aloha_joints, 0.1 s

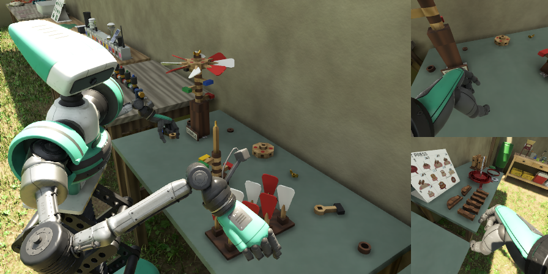R joints 68 68 -40 97 -128 80 -102, 607 -417 1045, 32 26 -91, 64 -77 0, 32, tips 15 14 124, 16 79 126, 6 43 74, -10 40 66, -21 39 60. L joints -38 13 59 129 68 -63 15, 271 471 823, 29 -42 -86, -79 -62 4, 37, tips 15 -11 124, 15 -82 126, 6 -44 74, -10 -40 66, -22 -39 60. Torso joints 221. Base. Camera 518 -984 1629, -5 88 -48, 100 4 -3
[-0.669, 0.221, 1.021, 2.249, 1.186, -1.106, 0.255, 0.39, 0.015, -0.011, 0.124, 0.015, -0.082, 0.126, 0.006, -0.044, 0.074, -0.010, -0.040, 0.066, -0.022, -0.039, 0.060, 1.194, 1.182, -0.691, 1.690, -2.237, 1.396, -1.789, 0.33, 0.015, 0.014, 0.124, 0.016, 0.079, 0.126, 0.006, 0.043, 0.074, -0.010, 0.040, 0.066, -0.021, 0.039, 0.060, 0.221, 0.000, 0.000, 0.000]

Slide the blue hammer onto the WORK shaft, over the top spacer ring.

[-0.700, 0.185, 1.054, 2.223, 1.057, -1.016, 0.431, 0.38, 0.015, -0.012, 0.124, 0.015, -0.083, 0.125, 0.006, -0.044, 0.074, -0.010, -0.039, 0.065, -0.021, -0.039, 0.059, 1.195, 1.181, -0.691, 1.689, -2.237, 1.397, -1.789, 0.34, 0.015, 0.014, 0.124, 0.016, 0.080, 0.126, 0.006, 0.044, 0.073, -0.010, 0.040, 0.066, -0.021, 0.039, 0.060, 0.221, 0.000, 0.000, 0.000]
